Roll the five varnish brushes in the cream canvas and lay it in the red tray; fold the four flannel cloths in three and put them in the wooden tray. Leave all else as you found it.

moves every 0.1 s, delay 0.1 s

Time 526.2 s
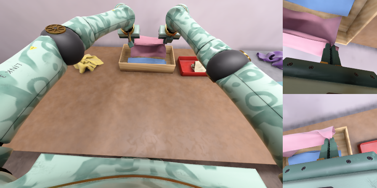C558 R536595402500581559600504496003e559555300 L488595405508581558401504509003e451544308

R501510494 L497509494
R501507489499501499500 L497506490499500501500e486494502
R502505485497501499500 L497504485497500501500
R502504482496501499500 L497503482496499501500
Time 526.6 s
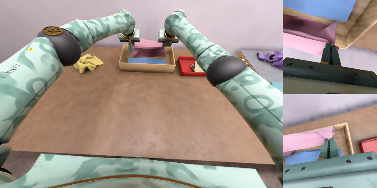C558 R536599398500581558600503495003e564561299 L488599402508581558400503509003e445543309

R501506481495501499500 L497504482495499501500
R501507482494500500500 L497506482494500501500
R501509483493500500500 L497508482493500500500
R501510483492500500500 L497509483492499500500
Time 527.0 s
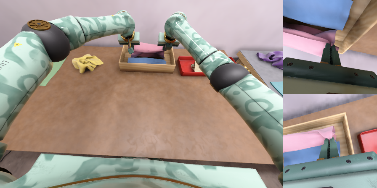C558 R536601391500585552600503495003e567565298 L488601394507585552400503509003e440542309

R501511483491501499500 L497510484491499501500
R501512485491501499500 L497512485491500501500
R501513486492501500500 L497514486491500501500
R501514487492500500500 L497514487492499501500
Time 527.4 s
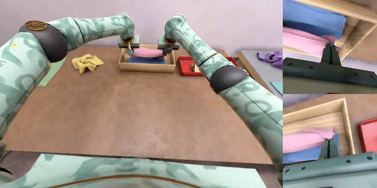C558 R535606385499591542600503495003e567566297 L487606388507591541400504509003e440544309

R502515488491500500500 L498514488492500501500
R501515489491501500500 L498514489492500501500
R501514490492501500500 L497515489491499501500
R502513491492500499500 L498513491492499501500
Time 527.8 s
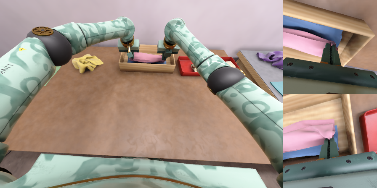C558 R535612381498595531600504494003e564567297 L487611384506595531400504508003e443547309

R502512492493500499500 L498513491493500501500
R501511493494501499500 L497512493494500502500
R501510494494500499500 L498510494494500501500
R502506496 L498506496496499501500
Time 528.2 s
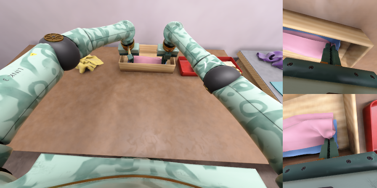C558 R535616378498598522600503494003e560565298 L487616381505598521400504508003e448551308

hold
hold
hold
R502505498499501499500 L499504498499500500500
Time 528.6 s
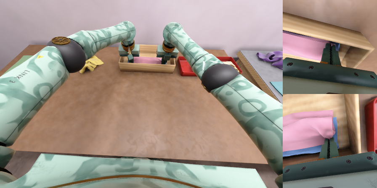C558 R535617378498598520600503494003e560564298 L487617381505598519400504508003e449551308

R502508497498501499513 L499508498498500501513
R504506498 L495507498
R508502499499500500520 L492503499499500500526
R509500498 L491499500500500500500
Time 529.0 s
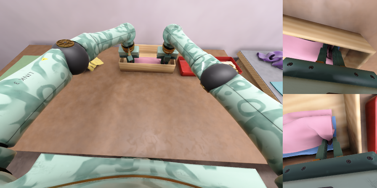C558 R536619377498598518600503494032e559564298 L485620380505598517400503508032e449553308

R508498498 L492497500
R506493498501500500500 L495492499501500500500
R503486498502500499500 L497485498502499500500
R500476497503500499500 L499475497503500500500e480480503
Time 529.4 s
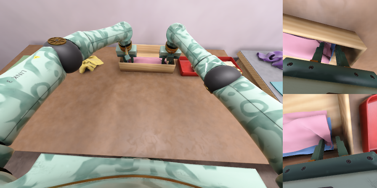C558 R539618377498598518600503494032e562566298 L483618380505598518400503508032e446552308

R500466496503500500500 L500466496503500500500e479474502
R500462495503500500500 L500462495503500499500e480473501
R500463495503500500500 L500462495503500499500
R499465496503500500500 L499464496504500500500
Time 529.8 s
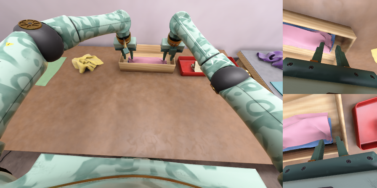C558 R538602375498597524600503494032e569565297 L483602379505597523400503508032e435540309

R500470496503500500500 L500470497503500500500
R500482498 L501482498
R500493499 L500493499
hold
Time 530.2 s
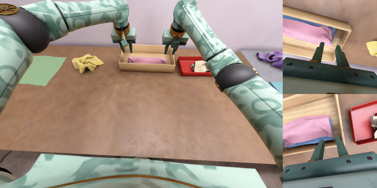C558 R539595374498596526600503494032e571564298 L483594378505597526400503508032e432535309

hold
R499502503501500499500 L501502503501500500500
R498506508 L501506507
R495509512503500499500 L502510511503500500500
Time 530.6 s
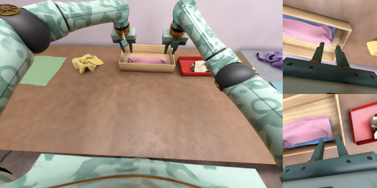C558 R538596376499596527600502494032e569563298 L483596379505596526400503508032e434536309

R494511514505500499500 L503512512506500500500
R492514514507500499500 L505514512508500501500
R490516515509500499500 L506516512509499501500
R489519516510501499500 L507519513509499500500
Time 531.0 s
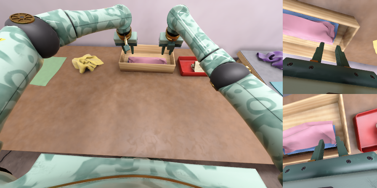C558 R535601382501594535600501494032e565564298 L485602385504593535400502507032e437540309

R488521516510501499500 L507522512510500500500
R489522514509500499500 L506522511509500501500
R491521512508500499500 L505521508508500501500
R493519510507500499500 L505518507506499500500
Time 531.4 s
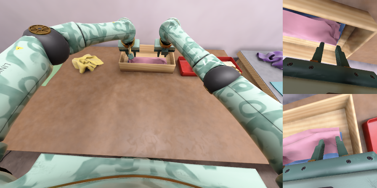C558 R531610388503589546600500493032e561566297 L487611389503589546400500507032e441546309

R495517508505500499500 L502516505505499500500
R496515505 L501514503
R498513503 L501512503
R500507503501500500500 L501507505
